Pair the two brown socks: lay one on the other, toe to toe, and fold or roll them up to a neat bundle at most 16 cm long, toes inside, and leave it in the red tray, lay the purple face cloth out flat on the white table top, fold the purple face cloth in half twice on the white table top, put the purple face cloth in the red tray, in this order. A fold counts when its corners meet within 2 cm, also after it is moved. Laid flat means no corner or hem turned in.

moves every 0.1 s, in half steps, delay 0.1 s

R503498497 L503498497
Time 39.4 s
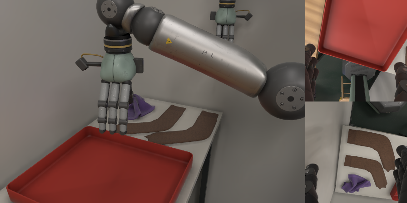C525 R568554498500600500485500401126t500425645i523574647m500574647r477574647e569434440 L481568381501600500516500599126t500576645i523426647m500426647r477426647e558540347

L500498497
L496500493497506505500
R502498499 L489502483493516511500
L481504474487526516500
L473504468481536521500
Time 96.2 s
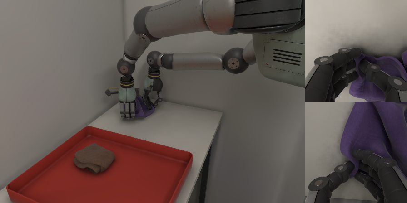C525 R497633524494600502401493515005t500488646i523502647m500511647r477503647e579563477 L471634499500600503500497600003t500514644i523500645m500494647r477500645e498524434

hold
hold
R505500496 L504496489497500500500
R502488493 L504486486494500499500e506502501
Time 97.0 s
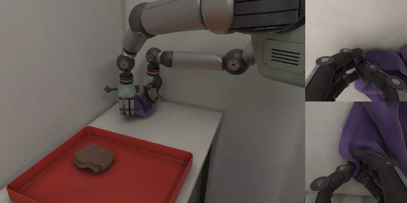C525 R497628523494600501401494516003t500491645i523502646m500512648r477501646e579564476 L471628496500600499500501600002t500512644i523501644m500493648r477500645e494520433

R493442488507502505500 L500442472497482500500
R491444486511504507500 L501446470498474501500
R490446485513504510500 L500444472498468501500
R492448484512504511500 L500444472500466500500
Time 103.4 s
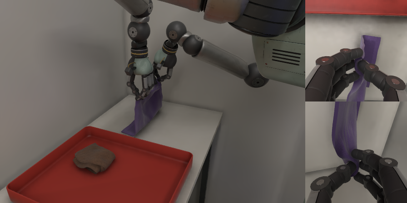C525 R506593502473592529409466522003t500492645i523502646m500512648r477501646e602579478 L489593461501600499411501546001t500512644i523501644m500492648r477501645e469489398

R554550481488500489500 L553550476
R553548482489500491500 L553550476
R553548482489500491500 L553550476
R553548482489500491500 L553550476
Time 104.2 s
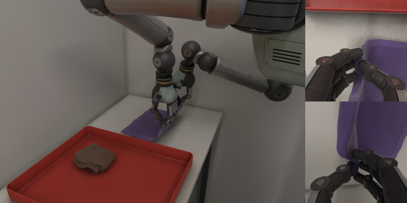C525 R529615494486598513405483526003t500492645i523502646m500512648r477501646e619588466 L511616451503600498411503546001t500512644i523501644m500492648r477501645e470504404

R553548482489500491500 L552550478e516540526
R551546483489500491500 L549548477e515542521
R547542484489500491500 L546544480500500497500r500502500
R535532486492500494500 L536532483
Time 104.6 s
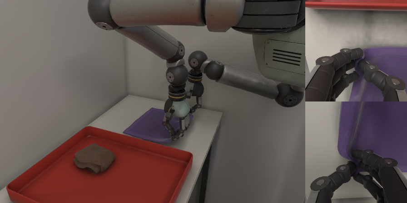C525 R540625490493600505404492527003t500492645i523502646m500512648r477500645e626591459 L522627446503600498411503546001t500512644i523501644m500492648r477501645e473513409

R524520491496500495500 L524520488t500491496i500501500
R512508495 L510510494
R504502499 L503502497
hold
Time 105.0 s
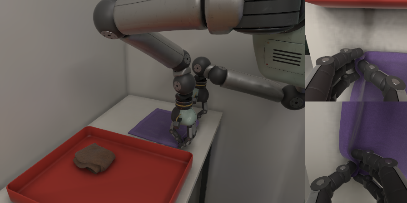C525 R545631488496600501404496527003t500492645i523502646m500512648r477500645e629591456 L528632444504600498411504546001t500512644i523502644m500492648r477501645e475518411

hold
L502498499
hold
hold
L500500500
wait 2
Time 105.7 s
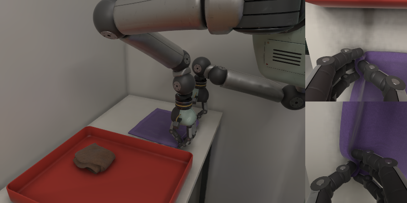C525 R545631489496600501404496527003t500492645i523502646m500512648r477500645e629591456 L528632444504600498411504546001t500512644i523502644m500492648r477501645e475518411

hold
Rt500509495i500499499m500492497r500500499 Lt500493497i500498501m500508497r500499500
Rt500499498i500508500m500500498r500509501 Lt500501499i500489502m500499498r500490501
Rt500488499i500515501m500508499r500515501 Lt500510500i500481502m500488498r500481501
Rt500484500i500516501m500510499r500516501 Lt500513501i500484501m500486499r500484501
Rt500485501i500515501m500510500r500518501 Lt500512501i500484501m500487500r500484501
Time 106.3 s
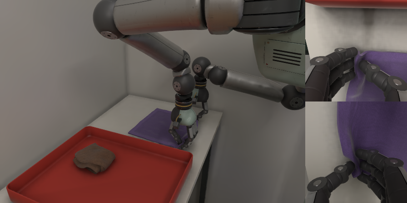C525 R545631489497600501404496527012t500486644i523511646m500516647r477510646e629591456 L528632444504600498411504546011t500516644i523490646m500487646r477489646e475518411

Rt500491500m500505500r500511500 Lt500507501
Rt500496500r500506500 Lt500503500m500497500
Rt500499500
R502496499 L502494499
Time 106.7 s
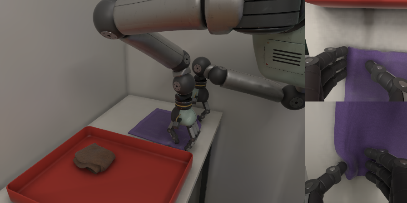C525 R545631489497600501404496527030t500475645i523523647m500523647r477523646e629591456 L528632444504600498411504546030t500524645i523478647m500477647r477478647e475518411

R502490499 L502486499
R502480499 L502476499
R506470501500502500500 L502464499498502501500
R514464501501506502500 L502458496498506501500
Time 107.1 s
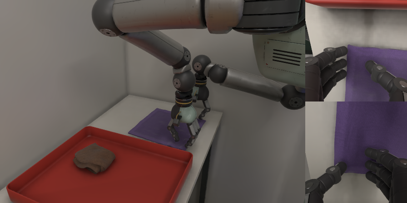C525 R545628489496600501404496527030t500475645i523523647m500523647r477523646e629591456 L528629444504600498411504546030t500525645i523477647m500477647r477477647e474516411

R527464504503510503500 L502458496500510500500
R531470503503512503500 L502468496500512500500
R527480504503512503500 L503478497500510500500
R518488503501508502500 L503488497500508500500
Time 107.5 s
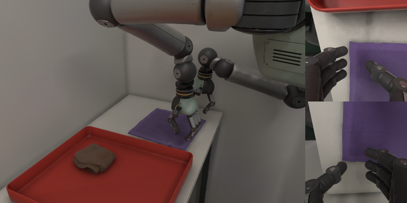C525 R550621490495600503406494534030t500475645i523523647m500523647r477523646e633591458 L528621443504600498415504552030t500525645i523477647m500477647r477477647e473510410

hold
hold
R502500499
hold
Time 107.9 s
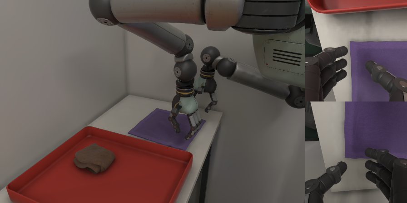C525 R552620490494600504407493537030t500475645i523523647m500523647r477523646e635591459 L528620443504600498416504554030t500525645i523477647m500477647r477477647e473509410

hold
R503506497 L503506497501500502500
R505516496500502500500 L503516497503502503500
R506528492498504501500 L502528499504504505500
R505536491497504500500 L504536499504504507500e511522517
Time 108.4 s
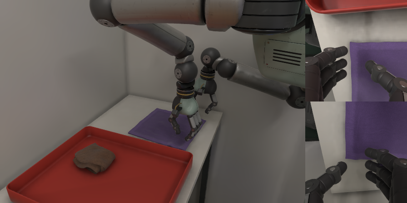C525 R552622490495600504407494537030t500475645i523523647m500523647r477523646e636591458 L528622443502600499417503555030t500525645i523477647m500477647r477477647e474511411

R506540492 L504540499504502507500e513522518
R506536495500502500500 L502536499504502505500
R505530496 L503530497
R502524496 L502524499
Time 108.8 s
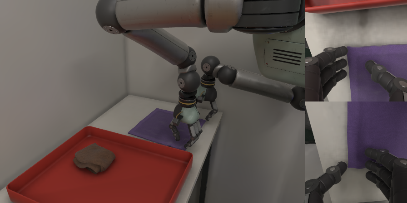C525 R553630488495600502408494539030t500475645i523523647m500523647r477523646e638591454 L528630443498600501418498557030t500525645i523477647m500477647r477477647e476516414

R500516497 L502518499
R500510500 L502510499
hold
R500508500t500504500i500496500m500497500r500497500 Lt500497500i500503500m500503500r500503500
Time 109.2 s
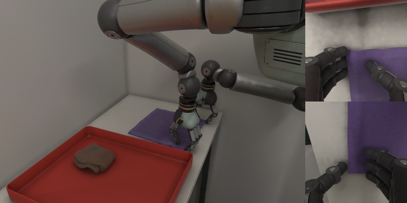C525 R554633488495600503408494539030t500475645i523523647m500523646r477523646e638591453 L528634443498600502418497557030t500525645i523478647m500477647r477477647e477518414

Rt500505500i500495500m500496500r500496500 Lt500496500i500505500m500505500r500505500
Ri500495500m500496500r500496500
Rt500505500i500495500m500496500r500496500 Lt500496500i500505500m500505500r500505500
Rt500504500i500495500m500496500r500496500 Lt500496500i500505500m500505500r500505500
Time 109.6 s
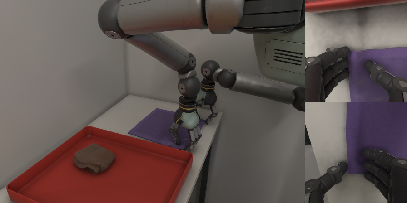C525 R553634488495600502408494539024t500478645i523520647m500520646r477520646e638591453 L528634443498600502418497557024t500523644i523482646m500481646r477481646e477518414

Rt500504500i500495500m500496500r500496500 Lm500505500r500505500
Rt500504500i500495500m500496500r500496500 Lt500496500i500505500m500505500r500505500
Rt500504500i500495500m500496500r500496500 Li500504500m500505500r500505500
Rt500504500i500495500m500496500r500496500 Lt500497501i500504500m500505500r500505500
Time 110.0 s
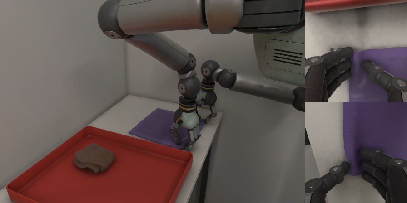C525 R553634488495600502408494539018t500481645i523515647m500516646r477516646e638591453 L528634443498600502418497557017t500520644i523486646m500486646r477486646e477518414

Rt500504500i500495500m500496500r500496500 Lt500497501i500504500m500505500r500505500
Rt500504500i500495500r500496500 Lt500502500i500504500m500505500r500505500
Rt500504500i500495500m500496500r500496500 Lt500502500i500504500m500505500r500505500
Rt500504500i500496500r500496500 Li500504500m500505500r500505500
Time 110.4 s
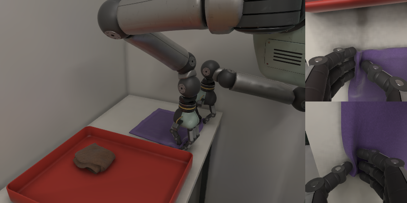C525 R553634488494600503408494539008t500485645i523509646m500511646r477511646e638591453 L528634443497600502418497557008t500518645i523492646m500492647r477492647e477518414

Rt500504500i500496500m500497500r500496500 Li500504500m500505500r500505500
Rt500504500i500496500m500496500r500496500 Li500504500m500505500r500505500
Rt500505500i500496500r500496500 Lt500501501i500504501
Rt500505500i500496500m500496500r500496500 L500506497t500498500i500501500m500502499r500501499
